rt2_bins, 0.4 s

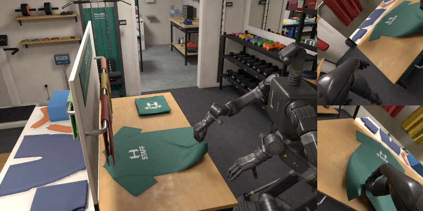R 497 23 916, 0 0 -100, 96 28 0, 0, tips 15 38 125, 21 51 126, 8 50 126, -12 47 122, -27 49 110. L 323 432 998, 0 0 -100, -100 0 0, 96, tips 15 12 123, 21 -106 124, 4 -106 125, -13 -107 122, -28 -104 102. Base. Camera 600 1386 1837, 10 -89 -44, -100 -9 -3

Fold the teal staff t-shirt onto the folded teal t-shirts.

0 140 123 151 128 130 133 255 128 128 128 128 128 128 128 128 128 128 128 128 128 128 128 128 128 128 128 128 128 0 128 128 128 128 128 128 128 128 128 128 128 128 128 128 128 128 128 128
